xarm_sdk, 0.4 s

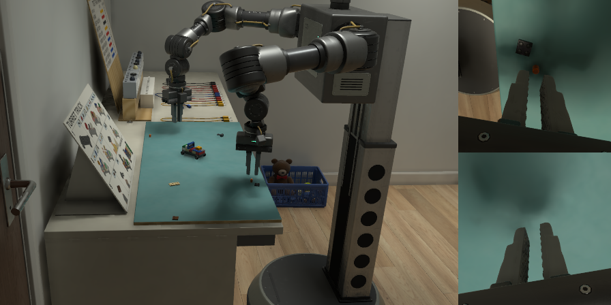R 565 -273 69, 0 0 -100, -83 -56 0, 14. L 339 199 51, 0 0 -100, 98 -20 0, 14. Base. Camera 610 1610 668, -13 -92 -36, -99 12 4
right.set_servo_cartesian([564.8, -273.5, 69.1, -179.9, 0.0, -56.3])
right.set_gripper_position(106)
left.set_servo_cartesian([338.8, 198.7, 50.8, 179.9, 0.1, 78.7])
left.set_gripper_position(109)
base.move(0.0, 0.0, 0.0)

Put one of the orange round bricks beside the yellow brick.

right.set_servo_cartesian([565.2, -273.5, 69.1, -179.9, 0.1, -56.3])
left.set_servo_cartesian([338.9, 198.5, 40.5, 180.0, 0.0, 78.6])
